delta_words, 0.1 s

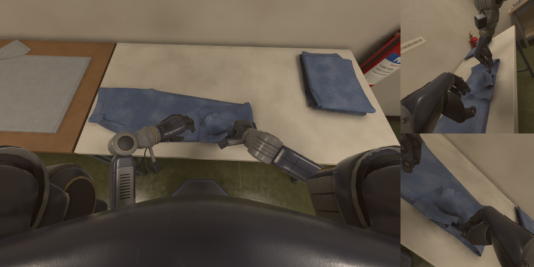R 148 582 241, 0 100 0, -4 0 100, 0, tips 16 43 125, 22 51 126, 7 51 126, -12 47 122, -28 49 109. L -53 538 238, 33 92 23, -74 40 -53, 36, tips 15 -21 124, 21 -72 125, 4 -72 125, -12 -72 122, -27 -74 109. Base. Head 0 66. Camera 1458, 0 91 41, 100 0 0

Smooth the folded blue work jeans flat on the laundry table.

R left 1 down 10 away 3 tipaway 0t504539478i497477488m497488493r500500500l500501500 L right 21 down 5 away 2 tipnear 1 cw 3 tipleft 1 close 1t500501500i500499500m500500500r500500501l500500500 B500500500
